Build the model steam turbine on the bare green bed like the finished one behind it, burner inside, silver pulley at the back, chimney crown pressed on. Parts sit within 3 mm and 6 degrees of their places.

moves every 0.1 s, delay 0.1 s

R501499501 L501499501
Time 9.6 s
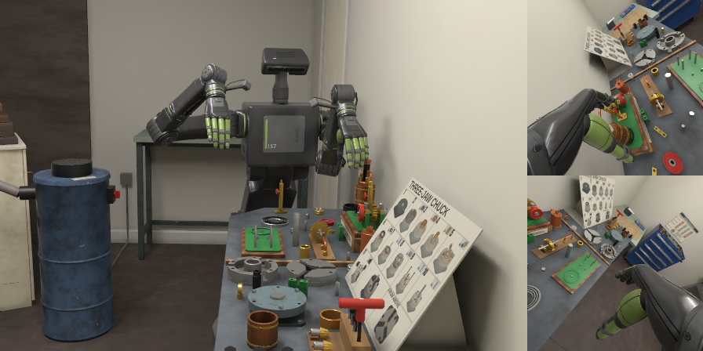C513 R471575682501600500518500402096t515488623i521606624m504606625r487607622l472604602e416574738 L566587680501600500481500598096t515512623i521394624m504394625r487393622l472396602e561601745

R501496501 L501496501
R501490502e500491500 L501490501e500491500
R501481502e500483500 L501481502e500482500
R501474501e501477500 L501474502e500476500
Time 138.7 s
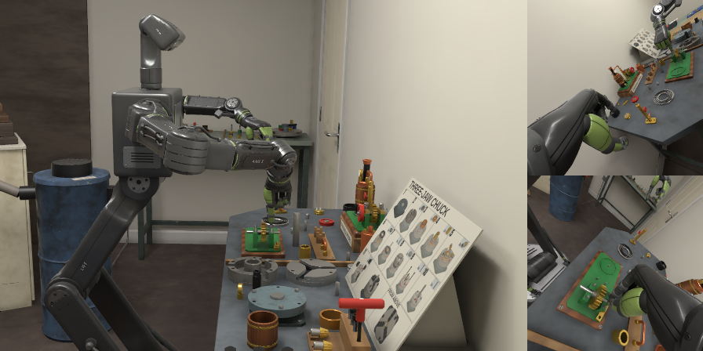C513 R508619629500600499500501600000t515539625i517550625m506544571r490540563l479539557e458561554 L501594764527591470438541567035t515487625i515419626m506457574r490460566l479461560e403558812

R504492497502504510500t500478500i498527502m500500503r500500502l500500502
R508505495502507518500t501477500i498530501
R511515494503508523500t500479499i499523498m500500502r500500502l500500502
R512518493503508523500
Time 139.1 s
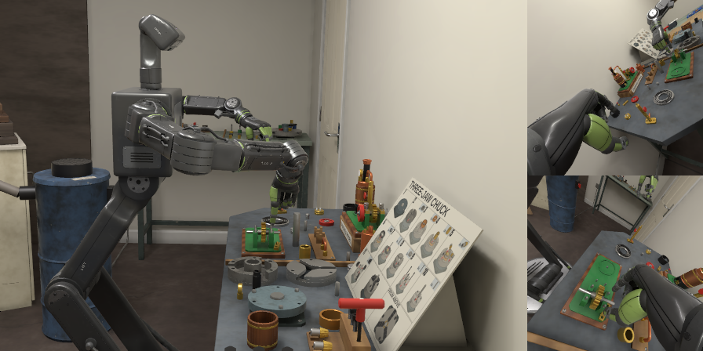C513 R509619628481598502507500600026t515518625i515575627m506544574r490540565l479539559e461562556 L501594764527591470438541567035t515487625i515419626m506457574r490460566l479461560e403558812

R510516494503507520500t500494500i500505499
R507513495502506516500
R504511496502504511500
R501509498501502506500
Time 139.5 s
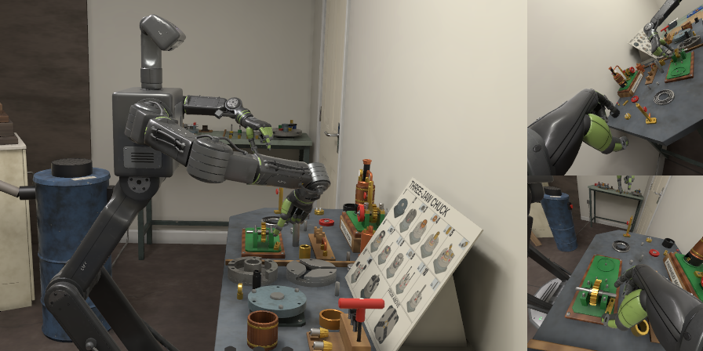C513 R513625626455589508517499599039t515510625i515583626m506544574r490540566l479539560e469567562 L501594764527591470438540567035t515487625i515419626m506457574r490460566l479461560e403558812

R500506499500501502500
R499503499
hold
hold
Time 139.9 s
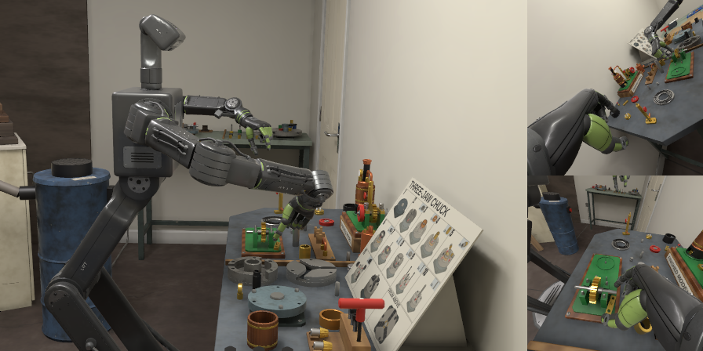C513 R513628626451587509518500598039t515510625i515583626m506544574r490540566l479539560e471569563 L501594764527591470438541567035t515487625i515419626m506457574r490460566l479461560e402558812

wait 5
R499499500
hold
R499499501
hold
hold
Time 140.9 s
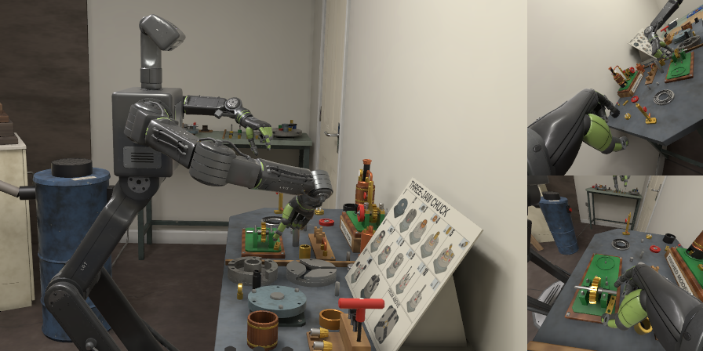C513 R513628626452587509518500598039t515510625i515583626m506544574r490540566l479539560e471569563 L501594764527591470438541567035t515487625i515419626m506457574r490460566l479461560e403558812

R499499499
R499500499
R499506499e502498501
R500512499e504501503
R500514500500499500500
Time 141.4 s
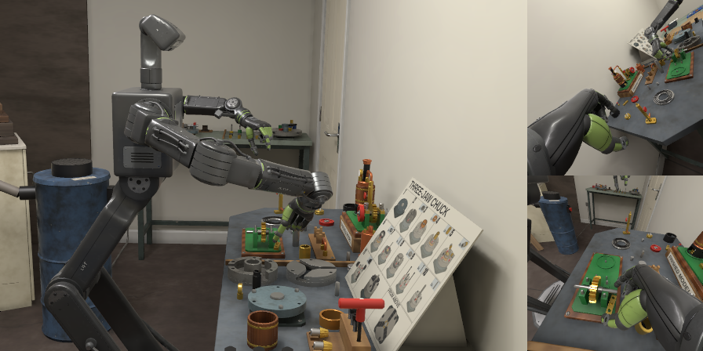C513 R513630626452587509518500598039t515510625i515583626m506544574r490540566l479539560e471569563 L501594764527591470438541567035t515487625i515419626m506457574r490460566l479461560e403558812

R499513500
R499509500
R499505499
R499502499
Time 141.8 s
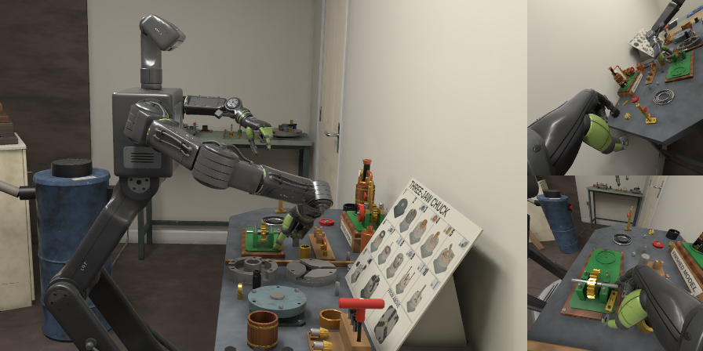C513 R513635626451587509517500598039t515510625i515583626m506544574r490540566l479539560e472571565 L501594764527591470438541567035t515487625i515419626m506457574r490460566l479461560e403558812

hold
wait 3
Rt500506500i500496500
hold
Ri500496500
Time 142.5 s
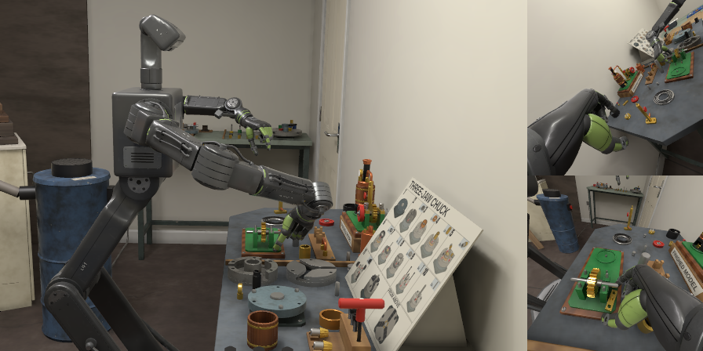C513 R513636626451587509517500598035t515512625i515581626m506544574r490540566l479539560e472572565 L501594764527591470438541567035t515487625i515419626m506457574r490460566l479461560e403558812

Rt500504500i500495500
Rt500504500i500495500
Ri500494500
Rt500504500i500494500
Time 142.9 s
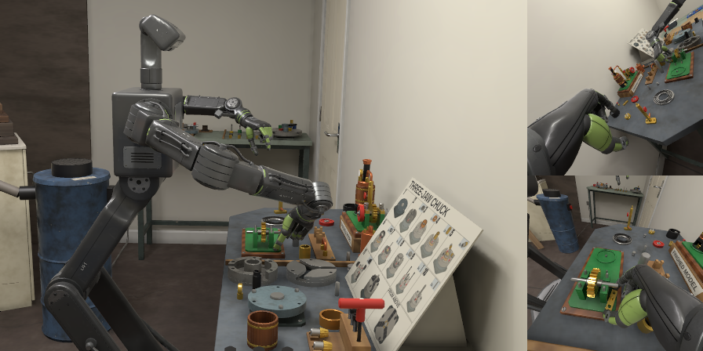C513 R513636626451587509517500598027t515518625i515576626m506544574r490540566l479539560e472571565 L501594764527591470438541567035t515487625i515419626m506457574r490460566l479461560e403558812

Rt500505500i500498500
Rt500504499i500496499
Rt500508498i501492498m500500497r500500498l500500498
Rt500508498i501490498r500500497l501500497
Rt500509498i501490498m500500497
Rm500500497r500500497l501501497
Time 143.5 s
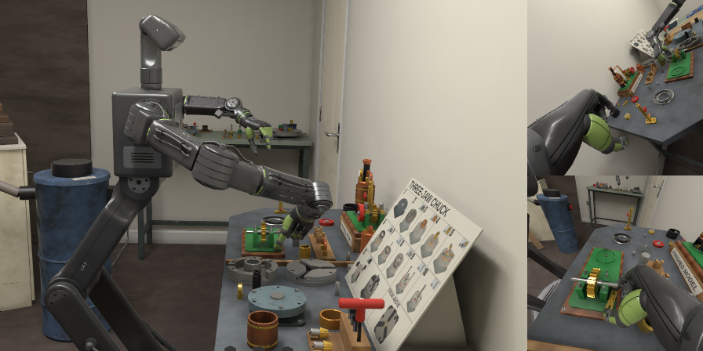C513 R513636626451587509517500598024t515519624i515573625m506544572r490540564l479539558e472571565 L501594764527591470438541567035t515487625i515419626m506457574r490460566l479461560e403558812

Rm500500497r500500497
Rm500500497l501500498
R503496499t500506499i500494499m500500497r500500497l500500498
R509489498t500504500i500496500m500500497r500501498
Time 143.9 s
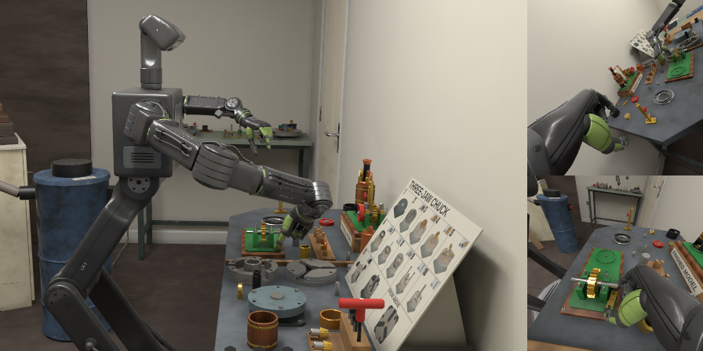C513 R513635626451587509517500598023t515520624i515572625m506544568r490540561l479540555e472571565 L501594764527591470438541567035t515487625i515419626m506457574r490460566l479461560e403558812

R510479498t500503500i500497500m500500499l500501499
R505469501500499500500r500501500l500501500
R495466504500495500500t500503500i500497500
R487471507501491499500t500502501i500498501m500500508r500499507l500499506
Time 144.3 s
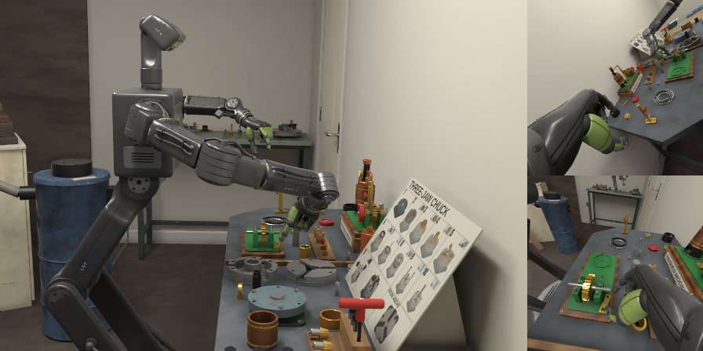C513 R517627626451587508517500599016t515525624i515567625m506544566r490541559l479540554e474569566 L501594764527591470438540567035t515487625i515419626m506457574r490460566l479461560e403558812

R489484505t500503501i500498501
Rt500503500i500496500
Rt499505500i500494500
Rt499505500i500494500
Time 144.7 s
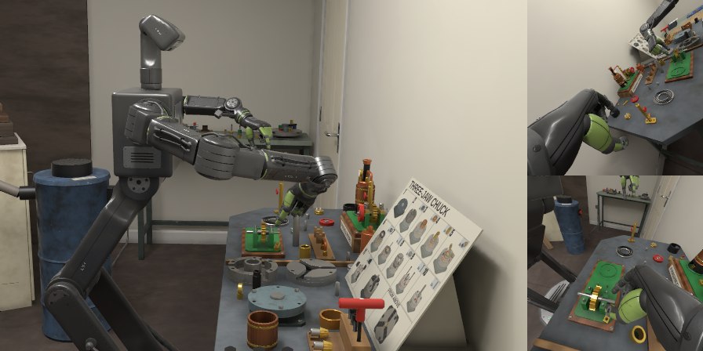C513 R513620628452587505509499600012t516528624i515565626m506543574r490540566l479539559e473566565 L501594764527591470438541567035t515487625i515419626m506457574r490460566l479461560e402558812

Ri501495500
Rt500504500i501494500
Rt500505500i500494500
Rt500505500i500495500
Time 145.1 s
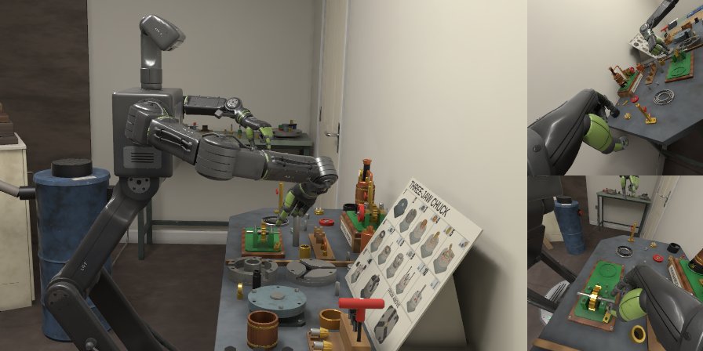C513 R513620628451587505509499600003t515533624i516558626m506544574r490540566l479539559e473566565 L501594764527591470438541567035t515487625i515419626m506457574r490460566l479461560e403558812

Rt500505500i501494500
Rt500505500
Rt500505500
Ri500499500
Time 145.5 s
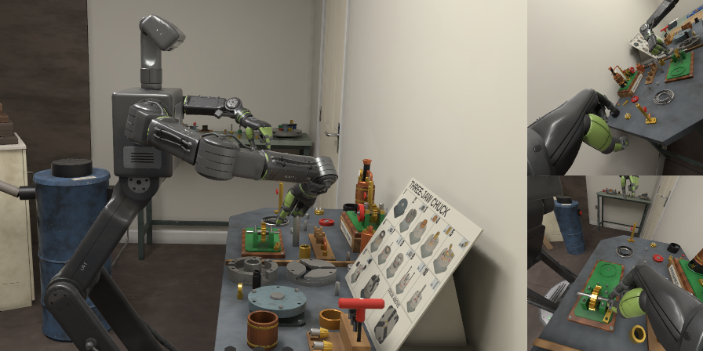C513 R513620628451587505509499600000t515538625i517552626m506544574r490540566l479539559e473566565 L501594764527591470438541567035t515487625i515419626m506457574r490460566l479461560e403558812

Rt501505498i501494498m500500499r500500499
Rt501506498i501492498m500500498r500500498l500500499
R498498498500502500500t500496499i499503500m500500499r500500499
R498500496500504500500t500480501i498518502l501500500
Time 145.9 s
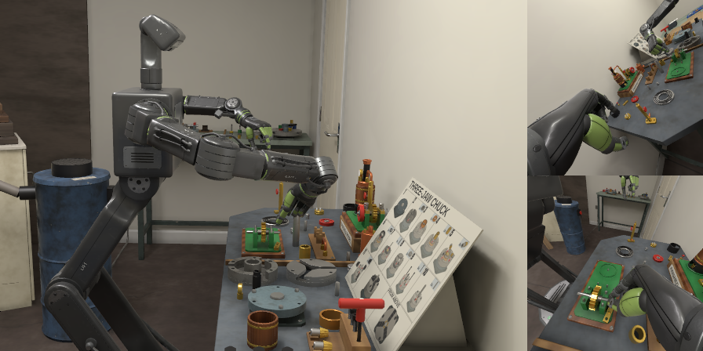C513 R513620628451587505509499600000t515540625i517551626m506544573r490540565l478539559e473566565 L501594764527591470438541567035t515487625i515419626m506457574r490460566l479461560e403558812

R499511494500506500500t500474500i498529501m500500502r500500501
R499521494499506500500t500475500i499528501l500500501
R499520495499504500500i500520497r500500501
R500513497500502500500
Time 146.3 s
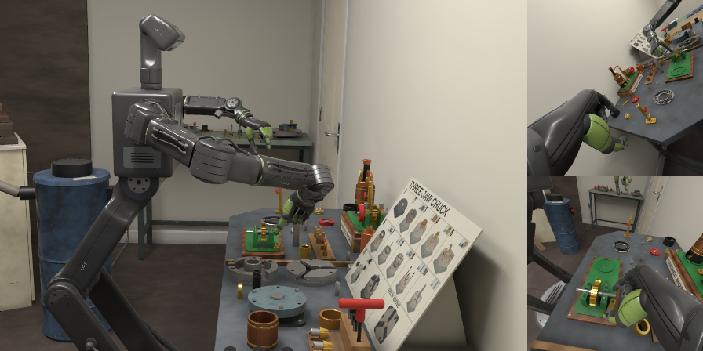C513 R513626626452587508517500599031t515514625i515577627m506544574r490540566l479539559e471568563 L501594764527591470438541567035t515487625i515419626m506457574r490460566l479461560e403558812

R500505499
hold
R498499500
hold
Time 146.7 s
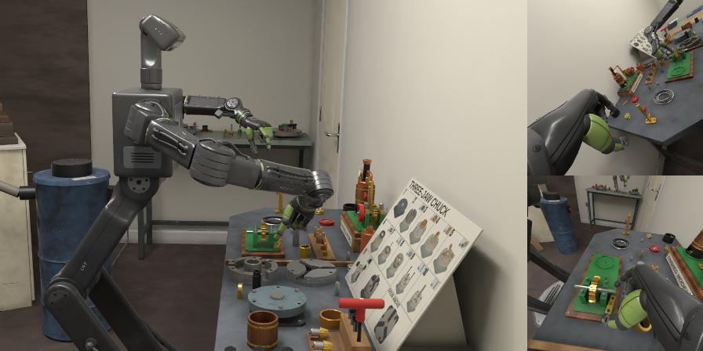C513 R513628626452587509518500598039t515510625i515584625m506544575r490540566l478539560e471569563 L501594764527591470438541567035t515487625i515419626m506457574r490460566l479461560e403558812

hold
hold
hold
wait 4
R500505500500501500500
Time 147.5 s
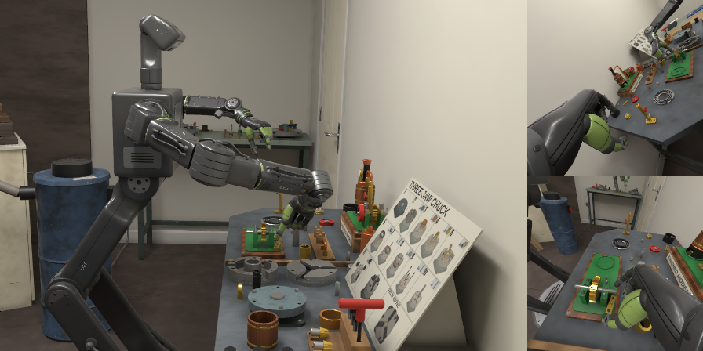C513 R513628626452587509518500598039t515510625i515584625m506544575r490540566l478539560e471569563 L501594764527591470438541567035t515487625i515419626m506457574r490460566l479461560e403558812

R500512500
R499515500
R499513500
R499509500
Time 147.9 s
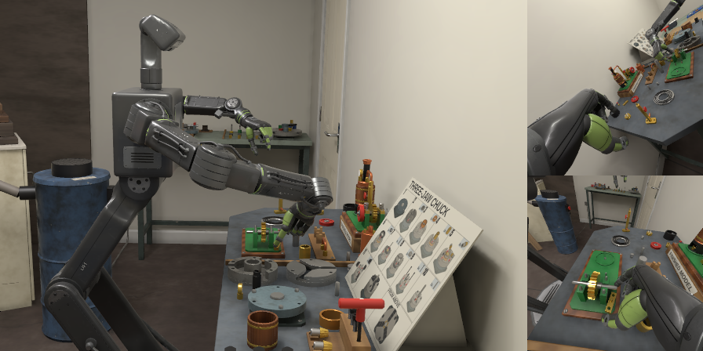C513 R513633626451587510519500598039t515510625i515584625m506544575r490540566l478539560e471571564 L501594764527591470438541567035t515487625i515419626m506457574r490460566l479461560e403558812

R499505499
R499502499
hold
hold
